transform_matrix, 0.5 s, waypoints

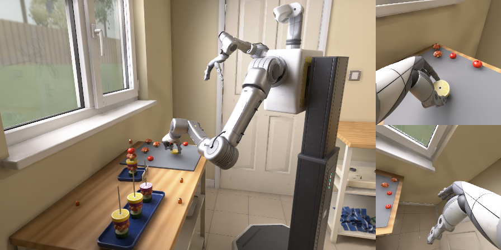R 560 -59 429, 0 0 -100, 100 0 0, 104, tips 9 -10 133, 25 112 135, 7 113 135, -11 113 131. L 551 303 48, 6 -42 -91, -99 -15 0, 29, tips 13 -17 134, 16 -77 135, 7 -47 77, -11 -43 69. Base. Camera -397 1192 536, 67 -70 -26, -73 -69 -1
right matrix: 0.000 1.000 -0.003 0.560 1.000 0.000 -0.002 -0.059 -0.002 -0.003 -1.000 0.429; gripper: 0.104; thumb: 0.009 -0.010 0.133; index: 0.025 0.112 0.135; middle: 0.007 0.113 0.135; ring: -0.011 0.113 0.131
left matrix: 0.134 -0.989 0.062 0.551 -0.895 -0.148 -0.420 0.303 0.425 0.001 -0.905 0.048; gripper: 0.029; thumb: 0.013 -0.017 0.134; index: 0.016 -0.077 0.135; middle: 0.007 -0.047 0.077; ring: -0.011 -0.043 0.069
base: 0.000 0.000 0.000

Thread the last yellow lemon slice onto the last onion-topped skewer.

right matrix: 0.000 1.000 -0.002 0.559 1.000 0.000 -0.002 -0.058 -0.002 -0.002 -1.000 0.430
left matrix: 0.328 -0.932 0.155 0.487 -0.844 -0.362 -0.396 0.382 0.425 -0.001 -0.905 0.111; gripper: 0.013; thumb: 0.014 -0.029 0.132; index: 0.018 -0.065 0.133; middle: 0.007 -0.047 0.071; ring: -0.011 -0.045 0.064
